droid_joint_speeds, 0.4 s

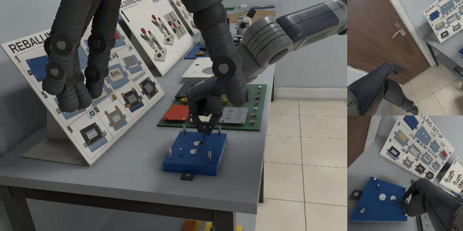R joints 67 28 -117 100 -18 -75 78, 436 -143 46, 10 -3 -99, 93 -34 10, 0, tips 16 37 123, 16 54 125, 6 44 65, -10 42 58, -22 41 52. L joints -36 76 81 135 -47 -107 -85, 362 289 303, 0 0 -100, -100 0 0, 96, tips 15 12 123, 21 -106 124, 4 -106 125, -13 -107 122, -28 -104 102. Torso joints 640. Base. Camera 272 521 390, 30 -86 -41, -95 -29 -9

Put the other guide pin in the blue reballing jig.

[0.00, 0.00, -0.01, -0.02, -0.01, 0.02, 0.01, 1.00, 0.000, 0.000, 0.000, 0.000, 0.000, 0.000, 0.000, 0.000, 0.000, 0.000, 0.000, 0.000, 0.000, 0.000, 0.000, 0.00, 0.00, 0.00, 0.00, 0.00, 0.00, 0.00, 0.00, 0.000, 0.000, 0.000, 0.000, 0.000, 0.000, 0.000, 0.000, 0.000, 0.000, 0.000, 0.000, 0.000, 0.000, 0.000, 0.000, 0.000, 0.000, 0.000]
